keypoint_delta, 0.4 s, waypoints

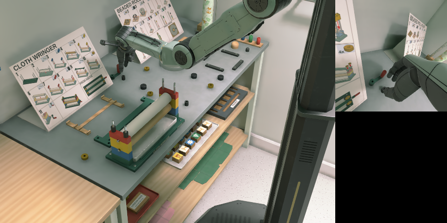R -217 1043 1686, -15 99 2, 11 0 99, 30, tips 19 32 149, 31 81 150, 8 80 150, -13 48 80. Base. Camera 1119, 0 62 79, 100 0 0

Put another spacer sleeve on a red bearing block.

R502555498500499503499500494t500500500i500501500r500500500 B500500500
